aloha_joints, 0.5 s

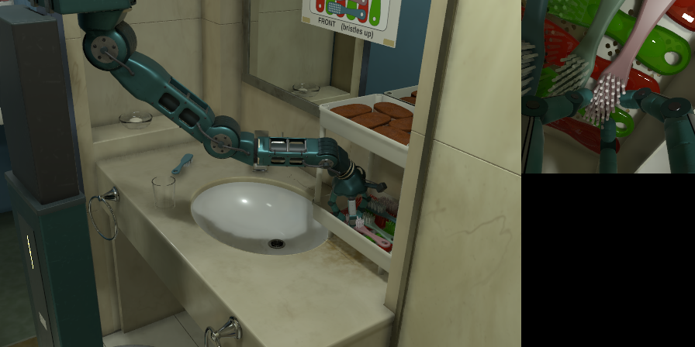R joints 39 43 46 29 -48 139, 586 -346 78, 14 -4 -99, -98 16 -15, 32, tips 0 -28 152, 19 11 151, -20 11 151. Torso joints 724. Base. Camera -467 -1214 855, 58 69 -43, 78 -63 3
[0.678, 0.751, 0.811, 0.499, -0.845, 2.425, 0.22, 0.000, -0.028, 0.152, 0.019, 0.011, 0.151, -0.020, 0.011, 0.151, 0.724, 0.000, 0.000, 0.000]

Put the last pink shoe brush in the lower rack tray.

[0.671, 0.779, 0.751, 0.508, -0.814, 2.411, 0.11, 0.000, -0.015, 0.147, 0.019, 0.004, 0.150, -0.015, 0.002, 0.148, 0.724, 0.000, 0.000, 0.001]
